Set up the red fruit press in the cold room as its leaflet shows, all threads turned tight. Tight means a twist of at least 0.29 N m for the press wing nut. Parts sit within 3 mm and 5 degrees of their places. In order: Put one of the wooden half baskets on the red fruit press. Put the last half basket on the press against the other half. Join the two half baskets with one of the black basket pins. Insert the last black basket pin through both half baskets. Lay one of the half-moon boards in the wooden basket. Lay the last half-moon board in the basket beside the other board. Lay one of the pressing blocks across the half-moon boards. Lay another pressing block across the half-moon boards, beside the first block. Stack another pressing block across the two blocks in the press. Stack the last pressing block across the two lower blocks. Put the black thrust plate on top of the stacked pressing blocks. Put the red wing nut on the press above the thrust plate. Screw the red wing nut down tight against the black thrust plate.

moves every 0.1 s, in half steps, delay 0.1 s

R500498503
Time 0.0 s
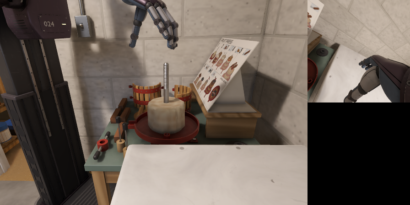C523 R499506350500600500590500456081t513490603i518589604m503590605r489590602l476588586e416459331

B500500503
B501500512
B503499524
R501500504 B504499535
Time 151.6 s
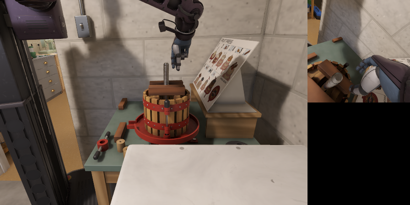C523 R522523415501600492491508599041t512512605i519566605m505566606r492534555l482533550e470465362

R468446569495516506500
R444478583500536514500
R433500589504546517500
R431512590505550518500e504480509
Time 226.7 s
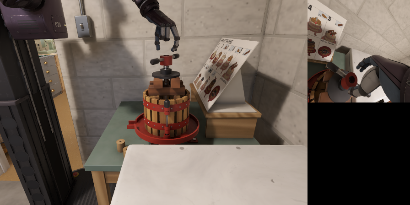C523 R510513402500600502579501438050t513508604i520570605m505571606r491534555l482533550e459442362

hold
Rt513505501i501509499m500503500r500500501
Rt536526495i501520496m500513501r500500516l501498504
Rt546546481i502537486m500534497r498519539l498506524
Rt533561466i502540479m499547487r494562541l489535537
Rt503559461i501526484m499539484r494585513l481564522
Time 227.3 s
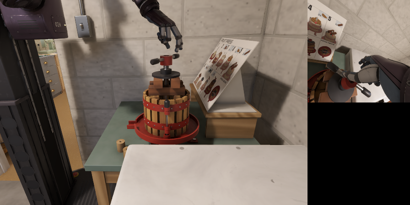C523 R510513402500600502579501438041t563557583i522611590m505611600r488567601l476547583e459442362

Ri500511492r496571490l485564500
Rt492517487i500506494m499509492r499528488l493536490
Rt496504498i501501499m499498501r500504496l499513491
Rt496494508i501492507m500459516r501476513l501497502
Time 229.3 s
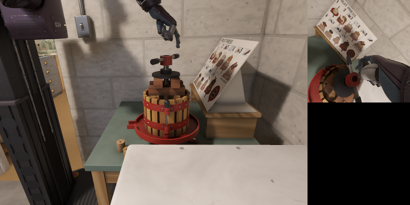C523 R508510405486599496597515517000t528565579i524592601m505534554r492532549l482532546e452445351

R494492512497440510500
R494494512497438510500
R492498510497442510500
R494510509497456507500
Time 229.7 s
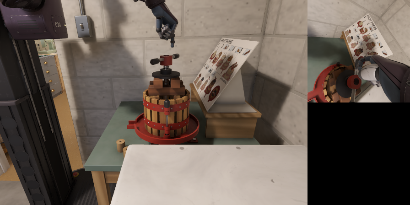C523 R507509407482598487580522556000t528565579i524592601m505534554r492532549l482532546e452447351

R495522506498472504500
R498518504498488501500
hold
hold
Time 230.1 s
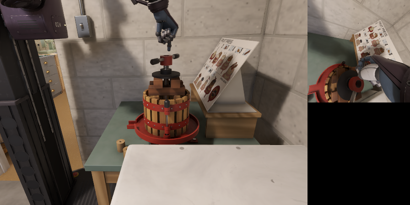C523 R507513407482597484572524565000t528565579i524592601m505534554r492532549l482532546e454449352

hold
R497498502
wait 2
R497512502
R497526502
R498530501
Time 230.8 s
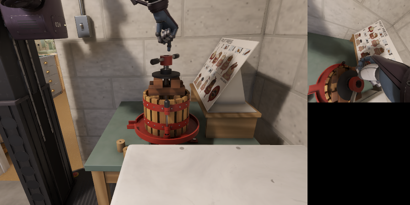C523 R506514407482597484572524565000t528565579i524592601m505534554r492532549l482532546e454450351

R502526499500500503500
R519514492e509506509
R541504481e511506512
R553500460e506510505
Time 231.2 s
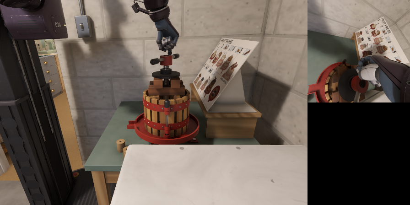C523 R511519405481597484572525565000t528565579i525591602m505534554r492532549l482532546e456452353

R552500439i499499501
R535500417
R509500408499500498500
R477500408i499501500
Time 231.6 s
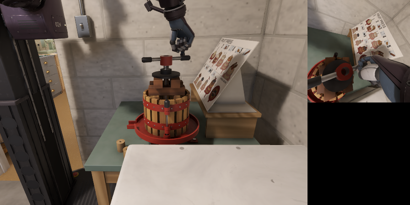C523 R519519392481597484572525565000t528565579i525592602m505534554r492532549l482532546e454456350

R448500419
R424498441e426500437
R408498467e423498442
R403500502e431502453
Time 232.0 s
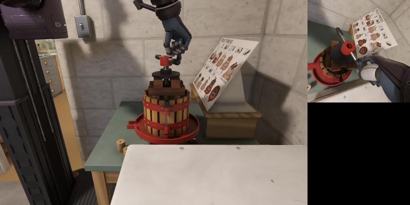C523 R507519376482597484572524565000t528565579i524594602m505534554r492532549l482532546e439457337

R406500529e440504464
R422500560i501498501e471500483
R443500582e505492504
R473500594
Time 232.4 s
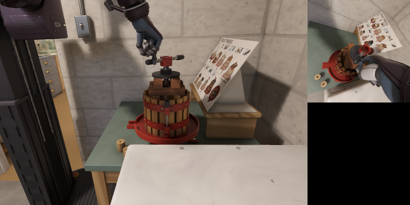C523 R489520383482597483572524565000t528565579i523593602m505534554r492532549l482532546e433457333

R504500600i502500500
R535502592
R560502575i501501499
R580500549
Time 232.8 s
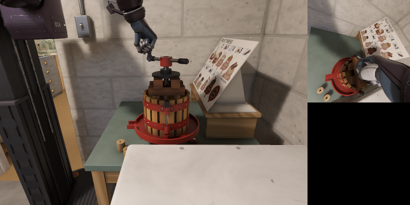C523 R492520403481597483572525565000t528565579i525591603m505534554r492532549l482532546e448454344

R594500522e551502552
R591500487i500502499e532504536
R583500459i500502499
R564502431i500502499
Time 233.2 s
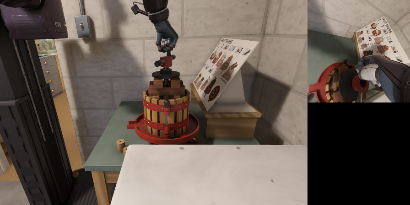C523 R513520403481597483571525565000t528565579i525591602m505534554r492532549l482532546e456455353

R541500412i499502499
R508500404i499501500
R477500408i498500500
R445500421e439500440
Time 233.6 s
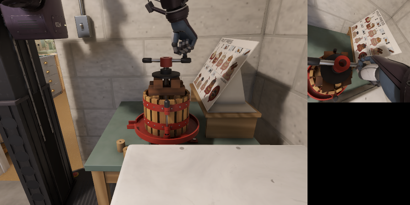C523 R518521386481597484572525565000t528565579i525594601m505534554r492532549l482532546e451459346

R423498439e428494438
R409498471i499499501
R402500500
R408500533i500498501
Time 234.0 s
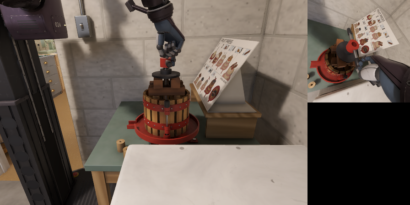C523 R499521376482597483572524565000t528565579i523595601m505534554r492532549l482532546e435459334

R422500560i501497501
R445500582i501497501
R472500596
R508500599i502499501e567482543
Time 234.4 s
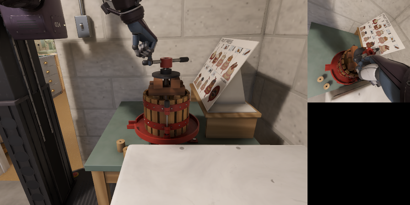C523 R487521391482597483572525565000t528565579i523591602m505534554r492532549l482532546e436458334

R537502591e575478555
R563502573
R582500550
R591500519
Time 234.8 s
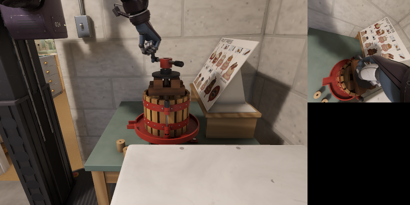C523 R497521405481597483572525565000t528565579i525589604m505534554r492532549l482532546e451456347

R594500488
R581500455i499502499
R565500432
R537500413i499503499e489510484
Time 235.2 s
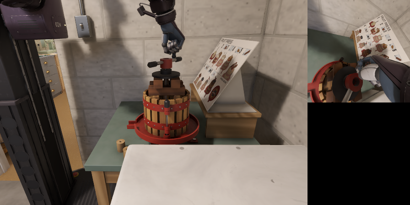C523 R515522401481597483571525565000t528565579i525590603m505534554r492532549l482532546e456459352

R507500405i499503498e470508465
R473500409i499503498e452504448
R445500419i499501499e439502440
R422498445i499499500
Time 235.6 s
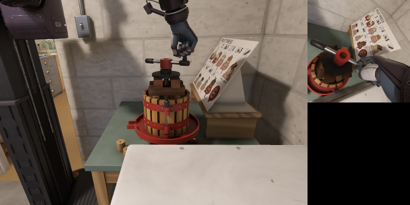C523 R515522381482597484572525565000t528565579i525595601m505534554r492532549l482532546e447460342

R408498469i499499500
R403500504
R408500533
R424500563
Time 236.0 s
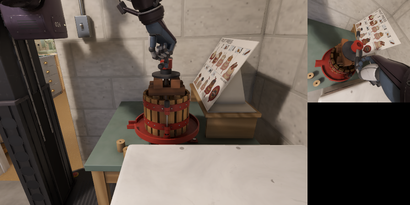C523 R494522378482597483572524565000t528565579i523595600m505534554r492532549l482532546e433461332

R445500582i501499501
R477500597i502499501e542486525
R507502597i502499501e567484543
R539502590i502497501e574484553
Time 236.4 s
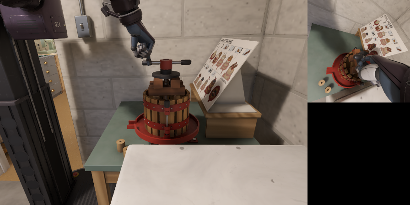C523 R487522394482597483572525565000t528565579i523594601m505534554r492532549l482532546e440459337

R563502573i501497501
R582500547
R593500521i500499501
R588500490
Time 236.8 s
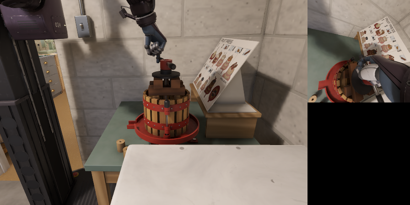C523 R502523407481597483572525565000t528565579i525589603m505534554r492532549l482532546e454458350

R575500467i500502500
R554500455
R536500453i499501500
R521500456e495504493
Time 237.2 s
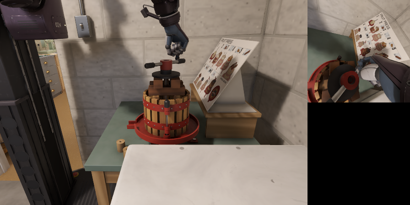C523 R516523400481597484571525565000t528565579i525591603m505534554r492532549l482532546e457461352

R512498462i498500500e490498490
R505498469
R500500476
R498498480i499500499
